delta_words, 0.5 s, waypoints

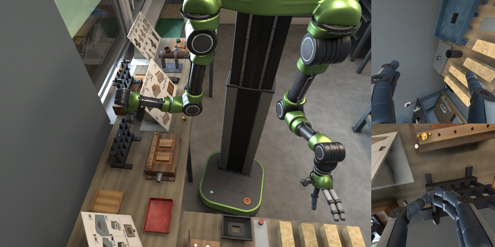R -363 1020 889, -9 99 -8, -19 -10 -98, 0, tips 0 -10 144, 12 8 147, -12 6 146. L 471 939 323, 4 56 -83, -11 83 55, 126, tips 0 75 145, 12 -74 147, -12 -74 147. Base. Camera 1214, -5 77 64, 100 6 0

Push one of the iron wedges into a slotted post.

R left 15 down 1 away 2 tipaway 0t500527484i500471483m500475485 L right 0i500500500m500500500 B500500500
